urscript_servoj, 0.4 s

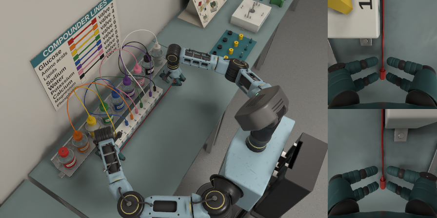R joints 62 43 -55 72 66 -98 21, 562 -324 19, 0 0 -100, 100 0 0, 14, tips 19 -15 109, 19 15 109, -19 15 109, -19 -15 109. L joints 76 35 -78 74 78 -90 38, 564 202 19, 0 0 -100, -100 0 0, 14, tips 19 15 109, 19 -15 109, -19 -15 109, -19 15 109. Torso joints 662. Base. Camera 73 569 1281, 29 -48 -83, -85 -53 1
servoj([1.0811, 0.7528, -0.9524, 1.2550, 1.1493, -1.7037, 0.3649]) # right
rq_move(223) # right
set_thumb([0.019, -0.015, 0.109]) # right
set_index([0.019, 0.015, 0.109]) # right
set_middle([-0.019, 0.015, 0.109]) # right
set_ring([-0.019, -0.015, 0.109]) # right
servoj([1.3221, 0.6028, -1.3662, 1.2925, 1.3530, -1.5735, 0.6637]) # left
rq_move(224) # left
set_thumb([0.019, 0.015, 0.109]) # left
set_index([0.019, -0.015, 0.109]) # left
set_middle([-0.019, -0.015, 0.109]) # left
set_ring([-0.019, 0.015, 0.109]) # left
set_torso([0.662])
set_base([0.000, 0.000, 0.0000])

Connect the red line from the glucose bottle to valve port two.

servoj([1.0375, 0.7396, -0.9625, 1.2287, 1.1279, -1.6435, 0.3540]) # right
set_index([0.019, 0.014, 0.109]) # right
servoj([1.2722, 0.5961, -1.3780, 1.2739, 1.3248, -1.5187, 0.6555]) # left
set_index([0.019, -0.014, 0.109]) # left
set_middle([-0.019, -0.016, 0.109]) # left
set_ring([-0.019, 0.016, 0.109]) # left
set_base([0.000, 0.000, -0.0003])
